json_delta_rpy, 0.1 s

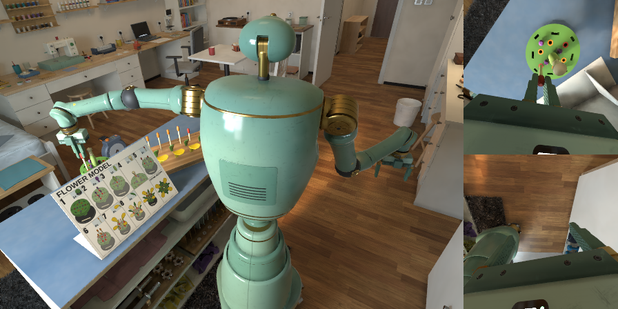R 350 -558 43, 0 -1 -100, 0 -100 1, 110. L -31 786 216, -1 0 -100, 32 -95 -1, 13. Base. Camera -783 -187 876, 78 27 -57, 29 -95 -5

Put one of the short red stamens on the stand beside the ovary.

{"left": {"position": {"x": -0.2, "y": 0.1, "z": -2.4}, "grip": 0.00}}
